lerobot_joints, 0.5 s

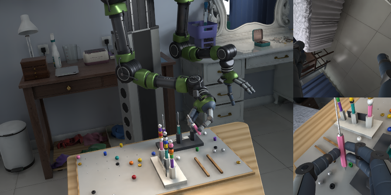R joints -24 -1 90 -71 -47 -163, 575 -213 108, 41 -77 -49, -91 -36 -20, 7, tips 0 -12 145, 12 12 146, -12 13 146. L joints 0 -18 119 -2 -100 -3, 438 224 68, 66 0 -76, -75 6 -65, 126, tips 0 75 145, 12 -74 147, -12 -74 147. Torso joints 641. Base. Camera 1346 -957 670, -77 52 -37, 59 81 -9
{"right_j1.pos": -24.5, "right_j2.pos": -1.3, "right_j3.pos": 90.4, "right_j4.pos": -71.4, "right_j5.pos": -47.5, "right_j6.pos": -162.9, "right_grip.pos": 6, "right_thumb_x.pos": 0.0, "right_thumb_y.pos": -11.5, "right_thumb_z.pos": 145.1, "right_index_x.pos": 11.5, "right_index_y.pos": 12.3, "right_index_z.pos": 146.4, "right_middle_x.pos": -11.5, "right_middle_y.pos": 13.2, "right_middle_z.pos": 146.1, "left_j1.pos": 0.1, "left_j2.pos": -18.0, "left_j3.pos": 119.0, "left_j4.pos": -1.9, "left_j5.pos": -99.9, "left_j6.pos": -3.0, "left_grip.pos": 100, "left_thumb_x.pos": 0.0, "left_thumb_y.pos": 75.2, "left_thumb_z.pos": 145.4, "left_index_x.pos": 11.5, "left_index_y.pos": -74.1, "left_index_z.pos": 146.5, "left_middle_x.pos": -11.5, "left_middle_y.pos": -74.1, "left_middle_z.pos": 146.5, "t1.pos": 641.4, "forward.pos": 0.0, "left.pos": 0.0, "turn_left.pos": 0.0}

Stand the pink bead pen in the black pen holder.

{"right_j1.pos": -33.5, "right_j2.pos": -11.4, "right_j3.pos": 86.3, "right_j4.pos": -106.1, "right_j5.pos": -43.7, "right_j6.pos": -157.1, "right_grip.pos": 0, "right_thumb_x.pos": 0.0, "right_thumb_y.pos": -3.7, "right_thumb_z.pos": 142.1, "right_index_x.pos": 11.5, "right_index_y.pos": 5.6, "right_index_z.pos": 144.1, "right_middle_x.pos": -11.5, "right_middle_y.pos": 7.3, "right_middle_z.pos": 144.1, "left_j1.pos": 0.1, "left_j2.pos": -17.9, "left_j3.pos": 118.8, "left_j4.pos": -1.9, "left_j5.pos": -99.9, "left_j6.pos": -3.0, "left_grip.pos": 100, "left_thumb_x.pos": 0.0, "left_thumb_y.pos": 75.2, "left_thumb_z.pos": 145.4, "left_index_x.pos": 11.5, "left_index_y.pos": -74.1, "left_index_z.pos": 146.5, "left_middle_x.pos": -11.5, "left_middle_y.pos": -74.1, "left_middle_z.pos": 146.5, "t1.pos": 641.4, "forward.pos": 0.0, "left.pos": -0.1, "turn_left.pos": 0.0}
